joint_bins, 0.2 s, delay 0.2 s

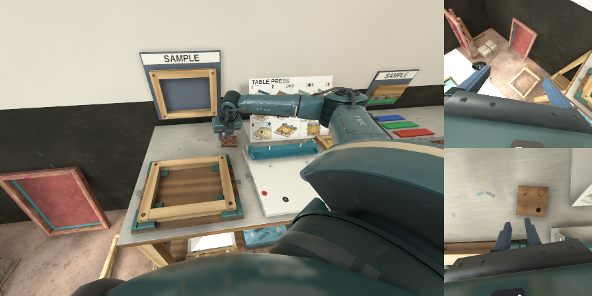R joints 80 64 -89 93 -112 69 55, 538 -398 80, 34 -12 -93, -37 -93 -1, 28. L joints -43 67 86 142 -100 89 28, 330 418 320, 75 11 -66, 7 -99 -9, 110. Torso joints 419. Base. Head -37 41. Camera 96 -51 505, 60 -45 -66, -60 -80 0

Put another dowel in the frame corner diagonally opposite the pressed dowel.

128 129 128 128 128 128 127 65 128 128 128 128 128 128 128 255 128 128 128 128 128 128
